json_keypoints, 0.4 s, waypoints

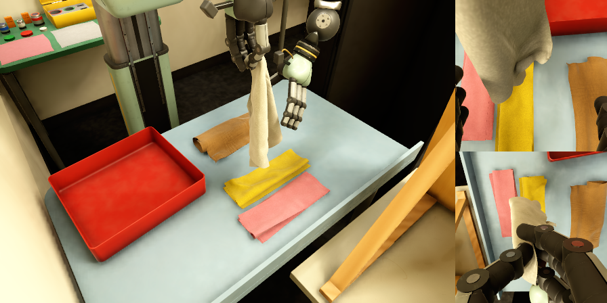R 542 4 399, 6 0 -100, -100 1 -6, 0, tips 0 -6 145, 23 -4 145, 0 8 149, -23 -4 145. L 520 106 216, 0 -62 -79, -100 7 -6, 126, tips 0 75 145, 23 -74 147, 0 -74 147, -23 -74 146. Base. Camera 984 -375 714, -58 41 -70, 60 80 -2
{"right": {"points": [534.8, 4.3, 518.6, 552.3, 3.8, 399.5, 532.3, 3.9, 398.2], "thumb": [0.0, -6.5, 145.3], "index": [23.0, -4.3, 144.9], "middle": [0.0, 8.4, 148.6], "ring": [-23.0, -3.7, 145.1]}, "left": {"points": [519.5, 179.8, 310.3, 447.3, 110.7, 211.6, 592.8, 100.5, 220.4], "thumb": [0.0, 75.4, 145.0], "index": [23.0, -73.8, 146.6], "middle": [0.0, -74.1, 146.7], "ring": [-23.0, -73.7, 146.5]}, "base": [0.0, 0.0, 0.000]}

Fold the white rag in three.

{"right": {"points": [534.4, 4.3, 518.7, 551.9, 3.9, 399.6, 531.9, 4.0, 398.4], "thumb": [0.0, 4.0, 140.5], "index": [23.0, -4.0, 145.2], "middle": [0.0, -3.2, 143.9], "ring": [-23.0, -4.7, 144.6]}, "left": {"points": [519.6, 240.7, 321.0, 447.8, 176.5, 218.7, 591.8, 157.0, 234.2], "thumb": [0.0, 75.5, 144.9], "index": [23.0, -74.1, 146.6], "middle": [0.0, -73.6, 147.1], "ring": [-23.0, -74.4, 146.4]}}
